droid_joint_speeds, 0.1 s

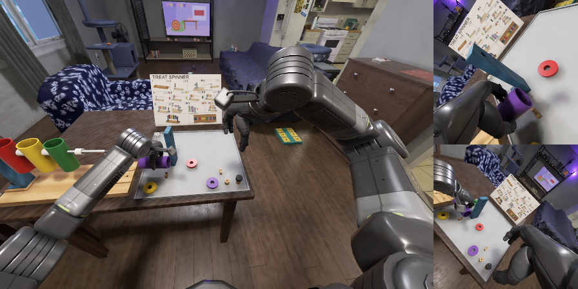R joints 87 55 -49 130 72 -106 63, 417 -214 300, 0 0 -100, 100 1 0, 67, tips 15 6 124, 24 88 125, 6 88 125, -10 41 66, -21 39 60. L joints 64 12 -55 79 29 -77 24, 619 29 78, 6 15 -99, -92 40 0, 46, tips 15 -16 124, 24 -77 125, 7 -77 125, -10 -42 57, -22 -41 51. Torso joints 234. Base. Head -21 37. Camera 122 -33 579, 68 -29 -67, -36 -93 3

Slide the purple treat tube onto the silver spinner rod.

[0.00, 0.00, 0.00, 0.00, 0.00, 0.00, 0.00, 0.30, 0.000, 0.000, 0.000, 0.000, 0.000, 0.000, 0.000, 0.000, 0.000, 0.000, 0.000, 0.000, 0.000, 0.000, 0.000, 0.06, 0.07, 0.08, 0.30, 0.07, -0.29, 0.05, 0.68, 0.000, 0.000, 0.000, 0.000, 0.000, 0.000, 0.000, 0.000, 0.000, 0.000, 0.000, 0.000, 0.000, 0.000, 0.000, 0.000, 0.000, 0.000, 0.00, 0.00, 0.00]
